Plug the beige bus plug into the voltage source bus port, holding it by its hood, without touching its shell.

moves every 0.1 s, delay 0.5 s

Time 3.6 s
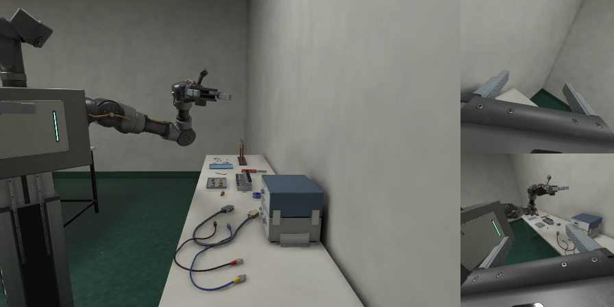C512 R391507391540507591592495460110e305535324 L491498480552507415415491448110e446543573

hold
L501502501499499502500
L503505503498498505500
L506510506496496509500
L509514509495495513500
L511517511493494516500
L511517512493493517500
L511518511493493517500
L511518511493493517500
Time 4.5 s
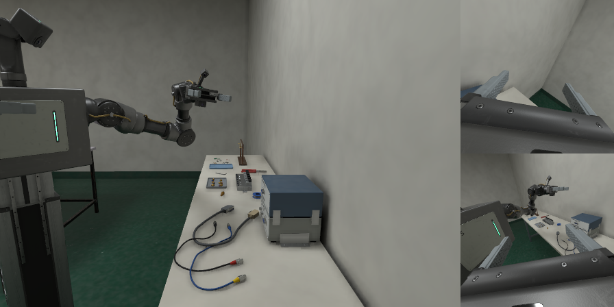C512 R391507391540507591592495460110e305535324 L492501481554509417419481445110e446544573

L511519511493493517500
L511519512493493517500e491500508
L511519512493493517500e490497510
L511519512493493517500e492498508
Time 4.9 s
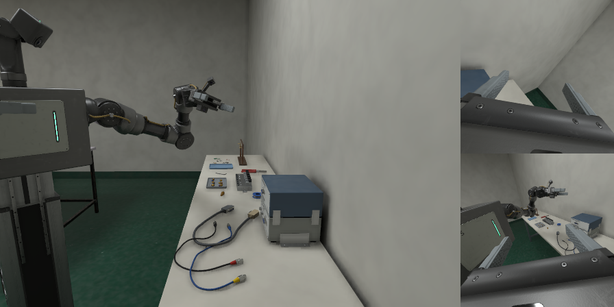C512 R391507391540507591592495460110e305535324 L496507486559513420429460442110e444547573

L511518511493493517500
L511519511493493518500
L511519511493493518500e495496506
L510519511493493517500e493494508
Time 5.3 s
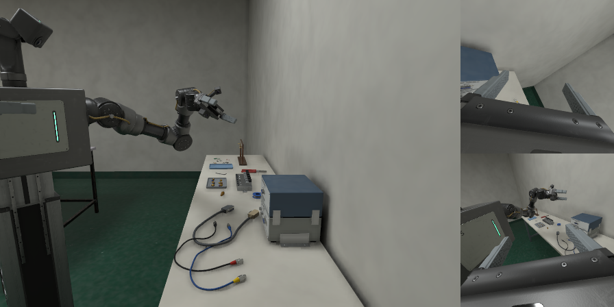C512 R391507391540507591592495460110e305535324 L501515490562520424447439441110e441548576

L510519511493492517500e494495507
L509519511492492517497
L509520511493492516500
L509520510493492516500
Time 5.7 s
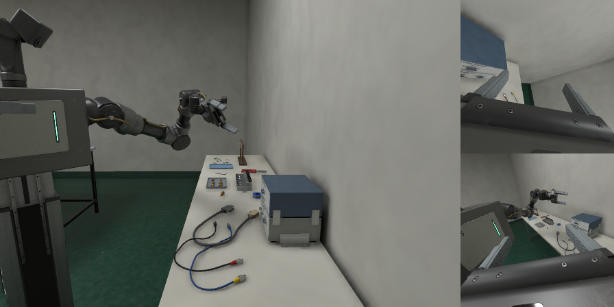C512 R391507391540507591592495460110e305535324 L506524495563530428473421444110e439548577

L509520510493491516500
L508521510492491516500
L508522510492491516500e495498505
L507522509492490515497e494494507
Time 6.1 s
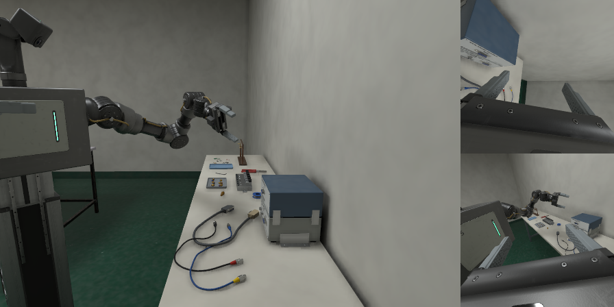C512 R391507391540507591592495460110e305535324 L510532500563537432499413451107e437547579

L507522509493490515500e495496506
L506522509492490515495
L506523509492489515500
L506524508493488514500
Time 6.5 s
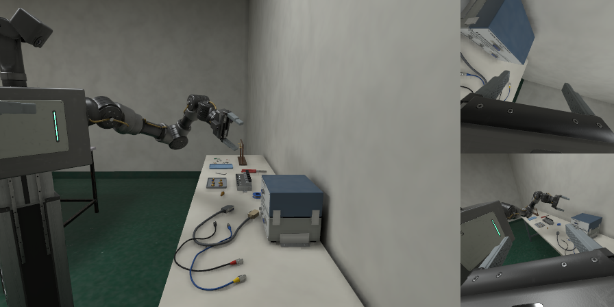C512 R391507391540507591592495460110e305535324 L514540504562544435525410463107e436548580

L505524508493488514500
L504525508492488514500
L504525508492487513500
L504525507493487513497
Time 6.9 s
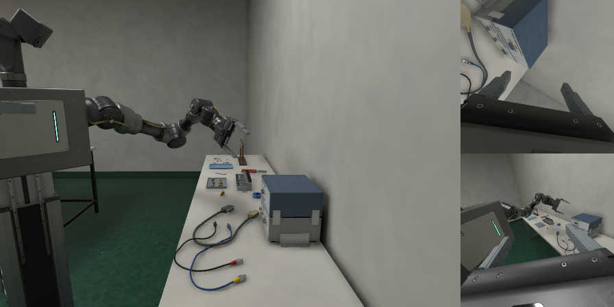C512 R391507391540507591592495460110e305535324 L516548507561549439545414476102e434548581

L503525506493487513500
L503526506493486513495
L502527506493486512500
L502526506494486512500
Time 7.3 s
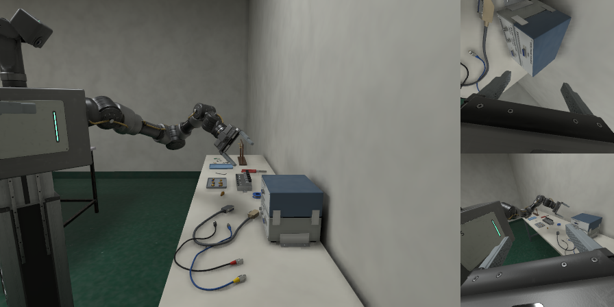C512 R391507391540507591592495460110e305535324 L518560510562556444565424497102e433550581

L501527506494486512500
L501526506494486512495
L501527506493485512500
L502526506493485512500
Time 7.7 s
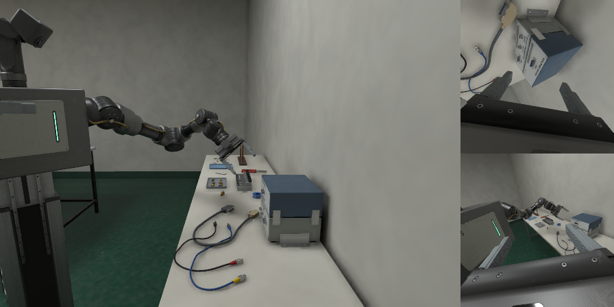C512 R391507391540507591592495460110e305535324 L519571513561562450577438518097e433552580

L502526506494486512500
L501527505494486512495
L501527505493485512500
L501527505493485512500
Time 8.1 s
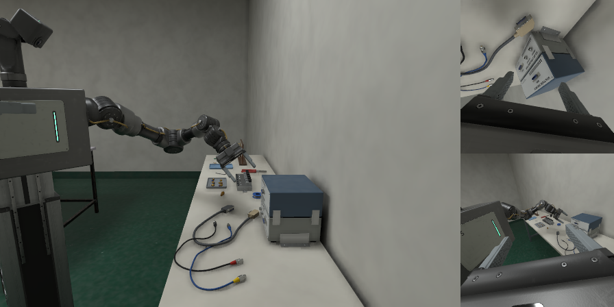C512 R391507391540507591592495460110e305535324 L520581515560568457580454539092e433555579

L501526506493486512500
L500527506494486512496
L500526505494486512500
L500525505494486511500
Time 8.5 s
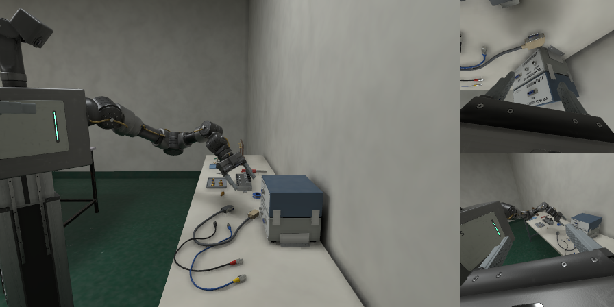C512 R391507391540507591592495460110e305535324 L521592517556574462576472558087e433557577

L500520504495488509500
L500515503496492507500
L500508502498495504500
L500504500499498502500
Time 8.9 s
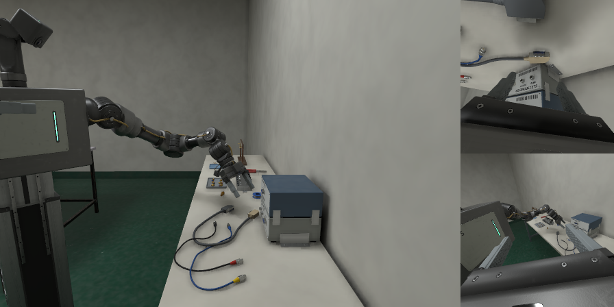C512 R391507391540507591592495460110e305535324 L521603519550580466566491574083e435559574

hold
hold
hold
L505508497500499500500
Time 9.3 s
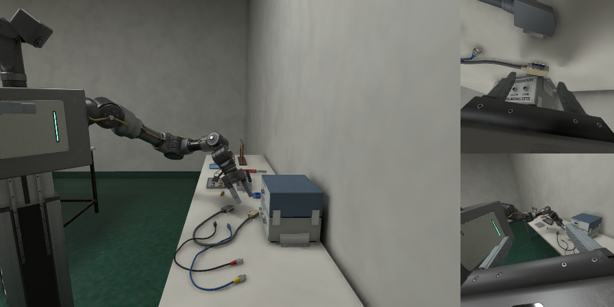C512 R391507391540507591592495460110e305535324 L521609521547582467558500581083e436561572

L510516494
L513523491500498500500
L514524490
L512521491
L509515494
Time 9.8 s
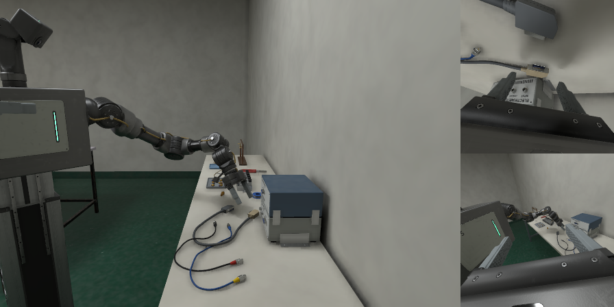C512 R391507391540507591592495460110e305535324 L521609520546582467558500581083e437561571

L504508497
hold
L500500500
L500500500500500499460
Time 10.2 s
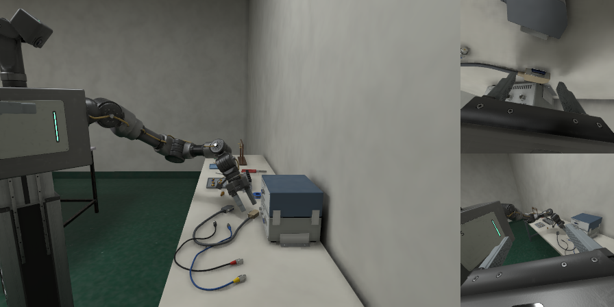C512 R391507391540507591592495460110e305535324 L527618517547582468556500583083e439565566

L500500500500500499460
L500500500500500500460
L500499500500500500460
L500499500500500500460
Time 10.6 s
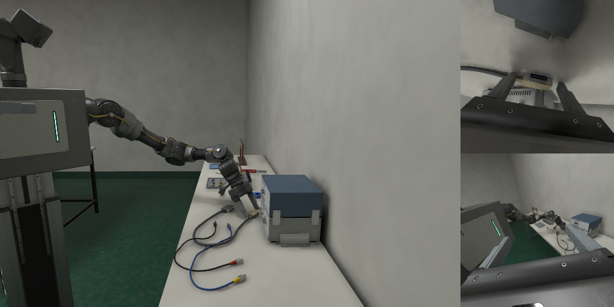C512 R391507391540507591592495460110e305535324 L528621515547582468556500583083e440566564

L500500500500500500490
L500500500500500500490
L499499500500500500490
hold
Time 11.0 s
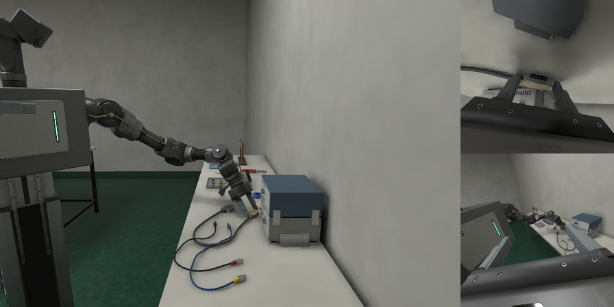C512 R391507391540507591592495460110e305535324 L528621515547582468556500583058e440566564

hold
L500500500
hold
hold
hold
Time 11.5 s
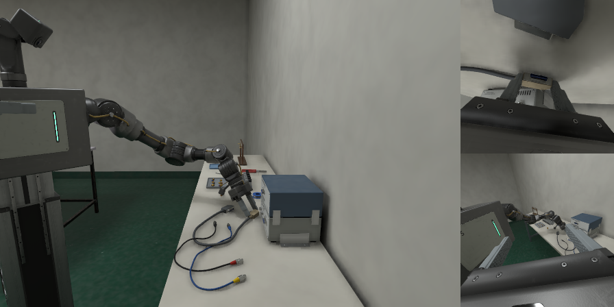C512 R391507391540507591592495460110e305535324 L528621515547582468556500583057e440566564

R504502502501501502500 L500489500
R508505504501501503496 L498477499500501500500
R511508505501502504500 L491464496501507499500
R513509505502502505496 L482458492502513498500
R516511507502502507500 L479457489502517498500
R519513509502503508496 L481460486502520497500e506471514
R521514510503504509500 L486467483502521497500e509468512
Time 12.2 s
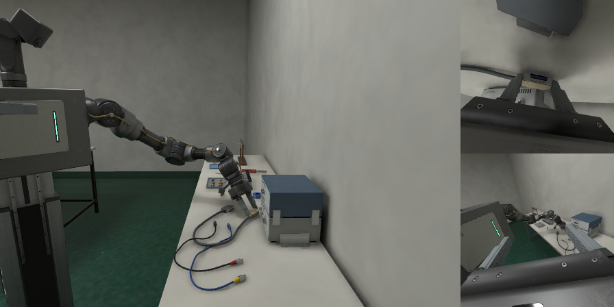C512 R393508392541507591591498460106e307536324 L528617515547582468557500582057e440564565

R523515510503504509496 L490473482502520497500e511466509
R524516510503504510500 L493476480501520497500e513469504
R523515510503504510497 L495479480501520497500
R523516510503504510500 L496480480500521497500
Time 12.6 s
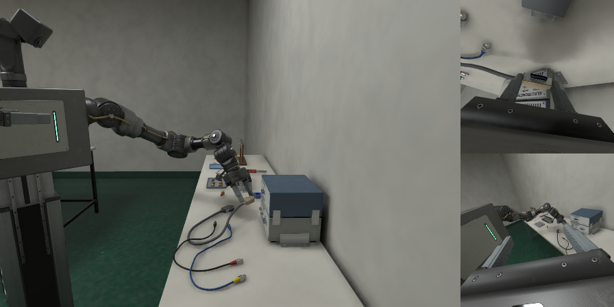C512 R399512395543508590590507457098e312537325 L521601511543581461573495569057e442555571

R523516511503504509496 L497481480500521496500
R523516511503504509500 L497482480500520496500
R523516510503504510496 L496483480501519496500
R523516510503504510500 L494483479501520496500
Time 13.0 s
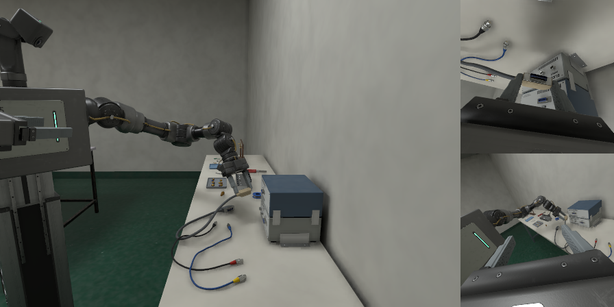C512 R409518399546510588586521453091e319540328 L518591504535581452588489546057e446543573

R523516510503504509496 L493484479500520496500
R523516510503504509500 L492485479499520496500
R523516511502504509496 L490487479499520496500
R523515511502504510500 L489489478500519496500e512498485
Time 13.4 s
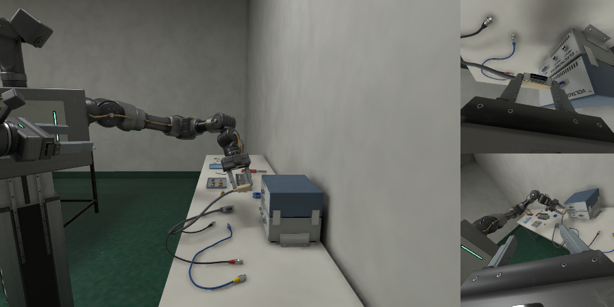C512 R418525403549513586579534450083e327542331 L516584495525580445597483519057e452534571

R523515510503504510496 L488489477500519496500e511497485
R523516510503504510500 L487489477499519496500e512495485
R523516510503504509496 L485491476498520496500e511497485
R523516511503504509500 L485491476498520495500e512496484
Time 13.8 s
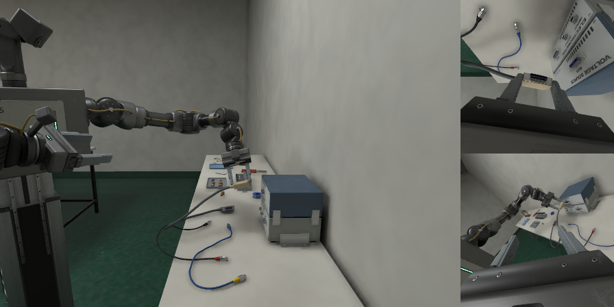C512 R429532408552516584570548447075e335544336 L513578486512578439597477489057e456530566

R523516510503504509496 L484492477499520495500e511497483
R523516510503504510500 L483493477498520496500e511496483
R523516510503504510496 L482494476498520496500e510495483
R523516510503504510500 L482494476498519495500e511494483
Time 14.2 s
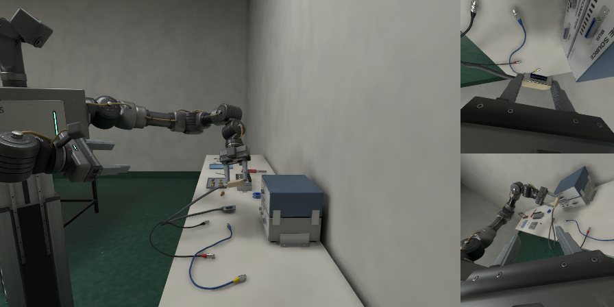C512 R439538412553520582560559447067e343544341 L507574476500577436588470464057e461529560

R523515511503504509496 L482494476498519495500e510494482
R522515511502504509500 L481495475498519496500e509492481
R522516510502504509497 L481495476498519496500e510491480
R522515510503504509500 L481495476497520495500e510490480
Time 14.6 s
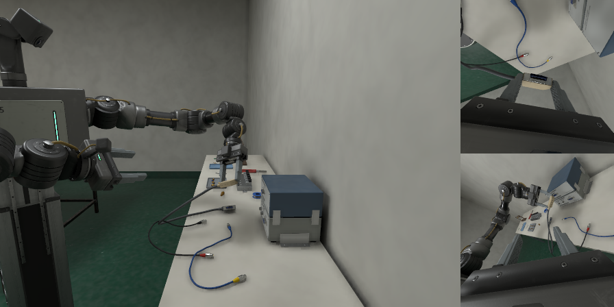C512 R449545416554524580549569447059e350545347 L501571467487576436573463442057e465527554

R522515510503504509496 L481495476497520495500e511489478
R521514509503504509500 L481495476498519495500e510487477
R519513509502504508500 L481495477498519495500e510486476
R516511508502503507500 L481495478498519495500e510487475
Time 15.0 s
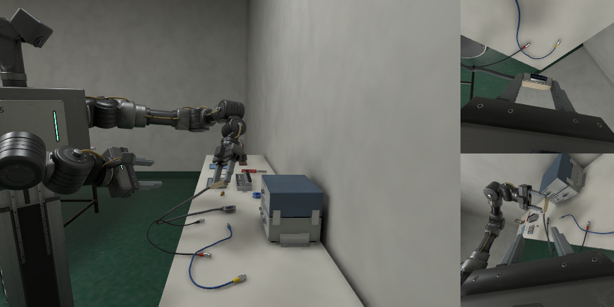C512 R457551420555527579538576447052e358544353 L494570458477575438555458428057e469524546

R513509506501502506497 L483496479498518496500e508488474
R510508504501502505500 L487497483498514497500e506488480
R509506504501502503500 L491497488499510498500
R505503503501501502500 L495498495
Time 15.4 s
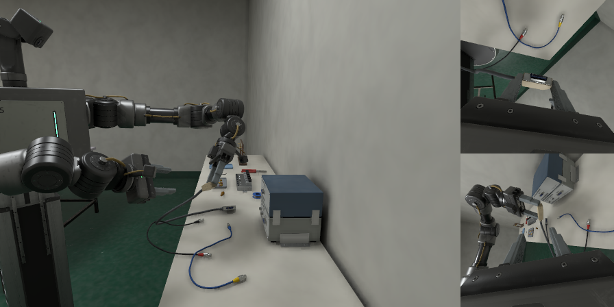C512 R466557424555531577525582449048e365543361 L486568448466575443531452418057e473519538

L497499499500502499500
hold
hold
hold
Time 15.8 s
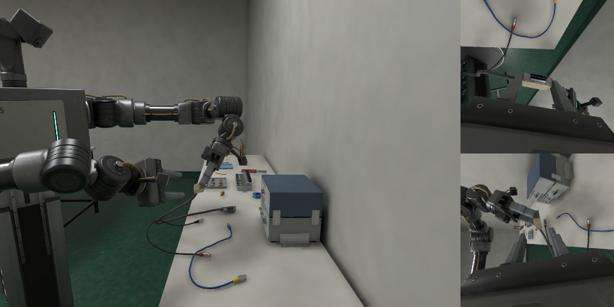C512 R470560426555533577518585450045e369541366 L481567441458575449512448415057e475515529

R505503507
R510506515 L500500500
R514507521
R514508521
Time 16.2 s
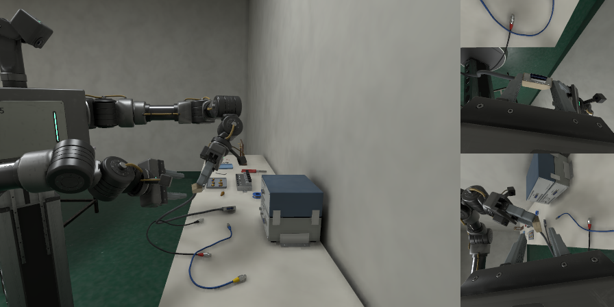C512 R471560427555533577518585451045e370541367 L480566441458575449510448415057e475515529

R512507518
R509506513499501499500
R505503507
R502501503
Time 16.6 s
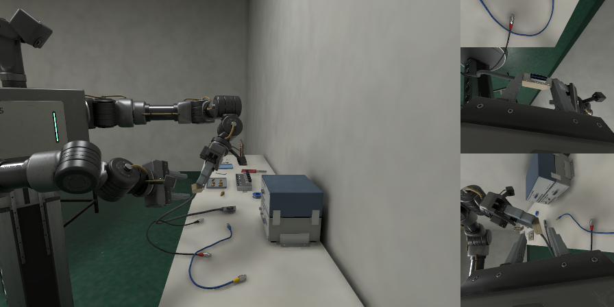C512 R474562431555533577518585451045e373540372 L481567441458575449510448415057e475515529

hold
R500499500500500500460
R499499500500500500460
R499499500500500500460
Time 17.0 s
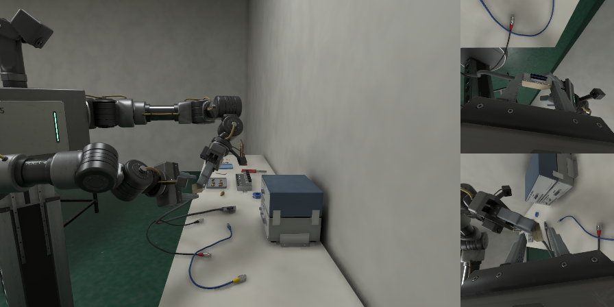C512 R478565437555533576518585450045e376539379 L481567441458575449510448415057e475515529

R500500499500500500467
hold
hold
hold
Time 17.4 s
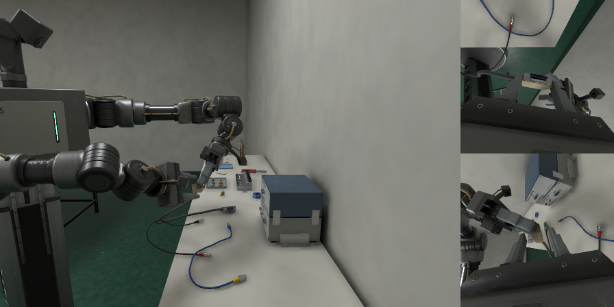C512 R478565437555533576518585450033e377539379 L481567441458575449510448415057e475515529

hold
L499499500500500500516
hold
hold
hold
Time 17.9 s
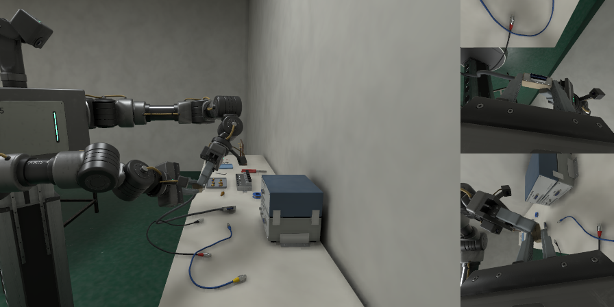C512 R478565437555533576518585450017e377539379 L481567441458575449510448415057e475515529

L502496502
L505490507e498488503
R501500501502501501500 L510484513499498500500e497485511
R503501502504503502500 L513480517496494499500
R505502503506505504500 L513485518494489498491
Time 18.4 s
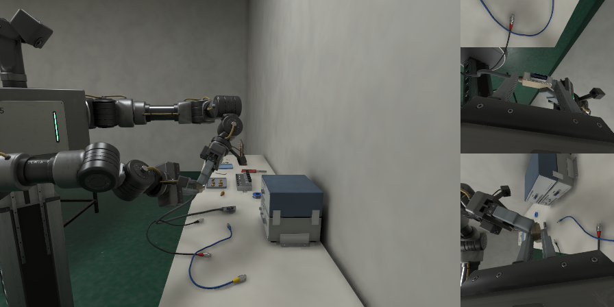C512 R478565437555534576518585450017e377538379 L481566441458575449510448415073e475515529

R507502504508507505500 L510491516492486497500
R508502504509508505500 L507498513491484496484
R509503503510508505500 L505500512491483496500
R507502502508507504500 L503499509493487497500
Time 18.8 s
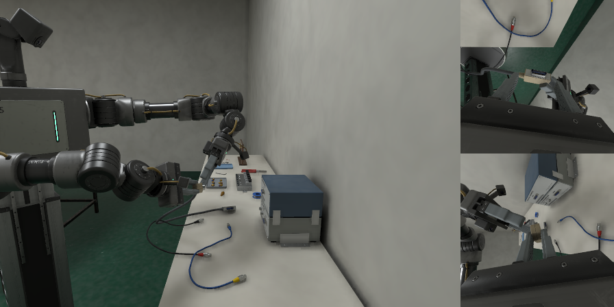C512 R479565437556533576516586451017e377539380 L484561445461574446513446417073e474511534

Re498502496 L501499505496493498500
R501500500e498494489
Re499489487
R500500499501500500500e499488489
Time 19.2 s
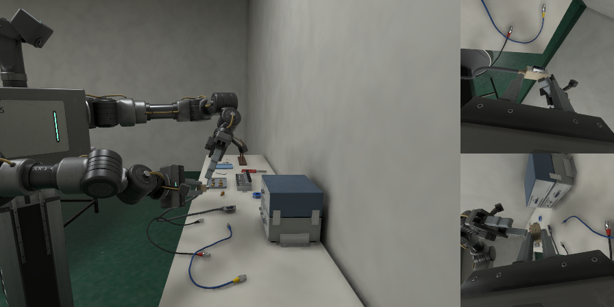C512 R483567439561528574504592462017e377543383 L488559452480568430528435429055e468514551

Re500487490
Re499486491 L499499500
Re499486493
Re501486496
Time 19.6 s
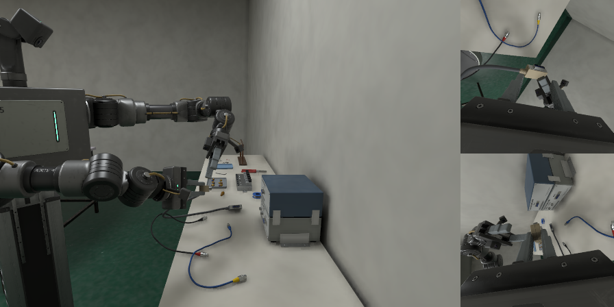C512 R483567439563527573502593464017e376541380 L488559452483567428530433432055e465515556

R500499499e502487498
Re503485500 L500500500
R502500501502502501500 L501501503498497499491
R505501503506505503500 L502501506496490497500
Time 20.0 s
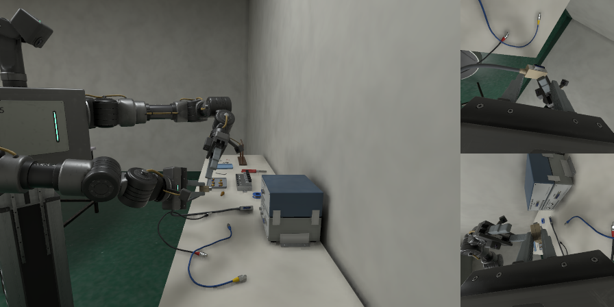C512 R483567439562527573502593464017e377535377 L488559452483567427530433432055e465515556

R508503504510508505500 L502502509494485495500
R509503505511509506500 L502502510493483494500
R510503504511510507500 L501503509494483494500
R511503504511510507500 L501504506495483493500
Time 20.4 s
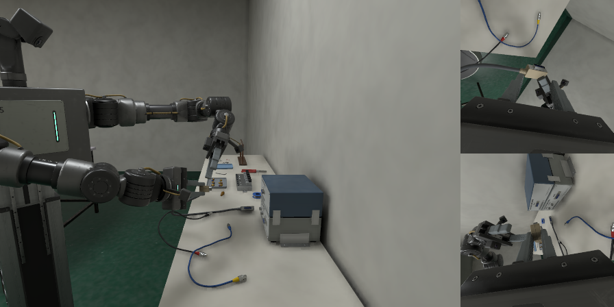C512 R484567439563527573501593464017e378530377 L488559452484566427530433433055e465515556

R511503504512509507500 L501505503496483492500
R510504504511509506500 L502506502496484492500
R509504504511509506500 L502506501496484491500
R509503505511509506500 L502507500497484491500
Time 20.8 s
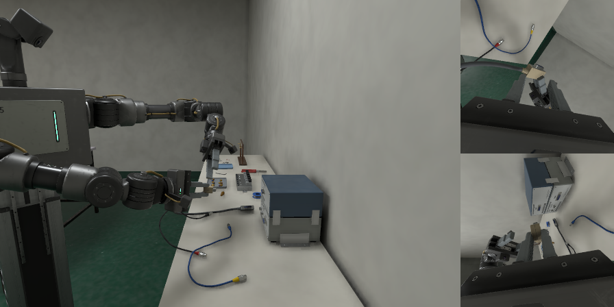C512 R487568441569523569490597478017e378535380 L489560456506560420539425446046e457515567

R509503505511509507500 L502507499498483491500
R509502504510509506500 L502507498498483490500
R509502505509508505500 L503507497498484490500
R508502504509507505500 L503507497497485490500
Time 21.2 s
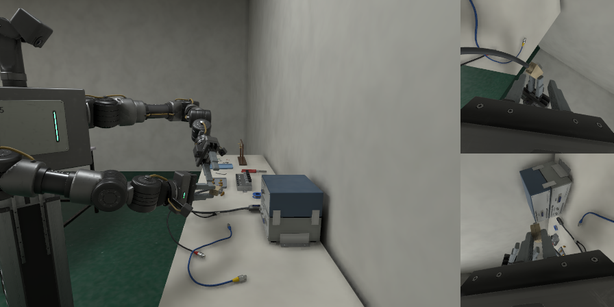C512 R492570443575519563478598497017e378540384 L490563457534553422540417462046e454515572

R506502504508506504500 L503506498498488492500
R504501502505505503500 L502504499499491494500
R503500501503503502500 L501502500499494496500
L500501500
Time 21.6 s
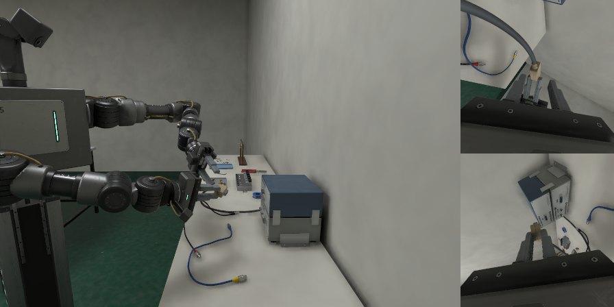C512 R496571445581518557470595513017e379543390 L491566456557544431536411473046e456518569

L500500500500499499500
hold
hold
hold
